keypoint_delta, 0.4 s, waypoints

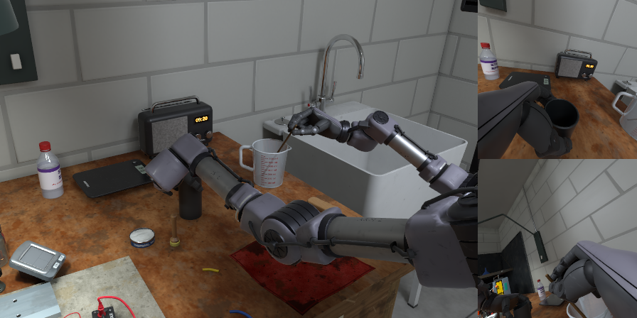R 167 455 1157, -85 22 -47, -50 -58 64, 0, tips 16 38 124, 21 53 125, 5 52 125, -12 43 56, -28 40 51. L -112 564 1025, 50 71 50, 71 0 -71, 55, tips 16 -13 125, 24 -83 126, 5 -84 125, -14 -80 122, -35 -79 109. Base. Camera 659, 1 43 90, 100 -3 0

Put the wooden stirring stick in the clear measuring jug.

R500500500502502497498497503t500499500i500501500m500501500r500500500l500500500 L500500500504500497497500503t500501500i500499500m500499500r500499500l500500500 B500500500
